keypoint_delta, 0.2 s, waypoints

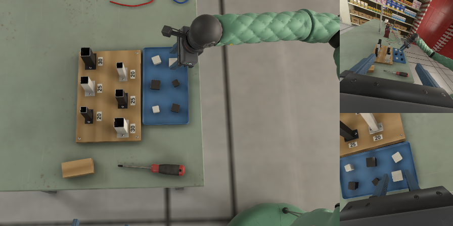R -27 1238 518, -44 90 -1, -2 0 100, 44. L -189 1000 5, 12 24 96, 99 -8 -10, 110. Camera 2086, -3 96 27, 100 3 0

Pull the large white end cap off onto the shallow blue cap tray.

R508463500 L500500500500500500500500500
